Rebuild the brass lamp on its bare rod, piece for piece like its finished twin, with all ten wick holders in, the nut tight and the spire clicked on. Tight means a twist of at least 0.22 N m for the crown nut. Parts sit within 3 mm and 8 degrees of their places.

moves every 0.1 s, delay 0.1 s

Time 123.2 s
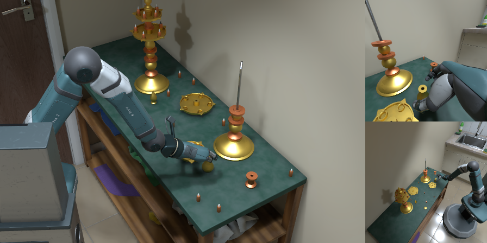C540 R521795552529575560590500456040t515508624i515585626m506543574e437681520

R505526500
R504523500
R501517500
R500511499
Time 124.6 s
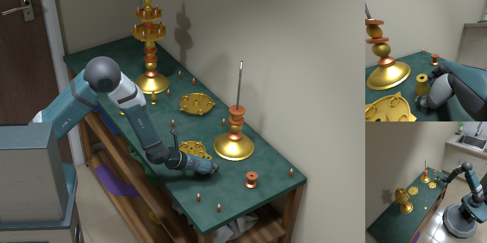C540 R524808552530574560589500455024t515519624i515574626m506543574e447690522

Rt500498500i500498499
Rt501508498i502488497m500500498
Rt502518495i503478493m500500497
Rt503527492i504472491m500500497
Rm500500497
R500499500t502527492i503472491m500500497
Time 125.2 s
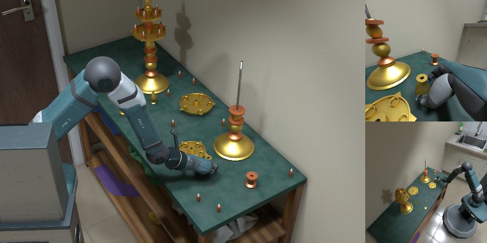C540 R524808552530574560589500455020t515521624i516570625m506543572e447690522

R500493500i503472491m500500497
R500485500m500500497
R501472501m500500497
R502460503
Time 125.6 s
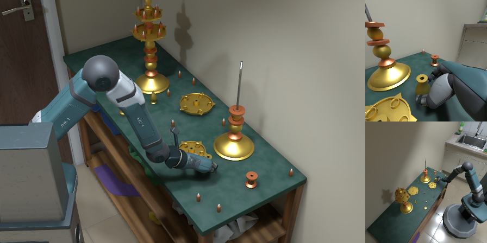C540 R524806552530575560589500455020t514521624i514570625m506543569e446688522

R504451506500499500500m500500497
R506446508
R508444510500499500500
R509443510500499500500m500501498
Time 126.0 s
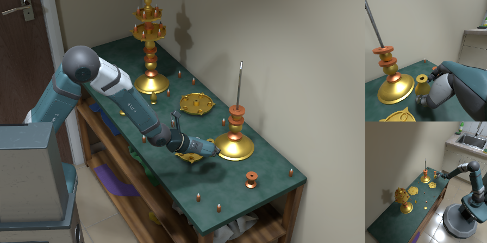C540 R525787554529574560590500456020t514521624i514570625m506543565e433679519

R508444510500498500500
R508444511
R509444512500498500500
R510444512
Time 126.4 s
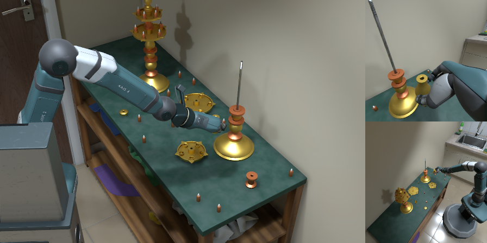C540 R529766558528575560591500458021t514521624i514570625m506544563e420672516

R510444512500498499500
R510445512
R511446513501498500500
R512446515501498500500
